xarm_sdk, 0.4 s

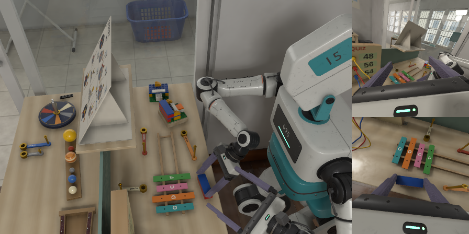R 420 7 39, 56 5 -83, 9 -100 0, 95. L 411 179 269, 58 -81 -7, -74 -56 38, 128. Base. Camera 650 701 1165, -12 -68 -72, -99 17 0
right.set_servo_cartesian([420.5, 7.4, 38.7, -179.8, -34.3, 5.1])
right.set_gripper_position(628)
left.set_servo_cartesian([411.4, 178.5, 268.6, 100.4, -67.5, 26.2])
left.set_gripper_position(850)
base.move(0.0, 0.0, 0.0)

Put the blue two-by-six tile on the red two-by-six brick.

right.set_servo_cartesian([420.7, 7.4, 37.8, -180.1, -33.2, 5.3])
right.set_gripper_position(727)
left.set_servo_cartesian([412.6, 178.8, 268.4, 100.5, -67.4, 26.1])
base.move(-0.1, 0.0, 0.0)
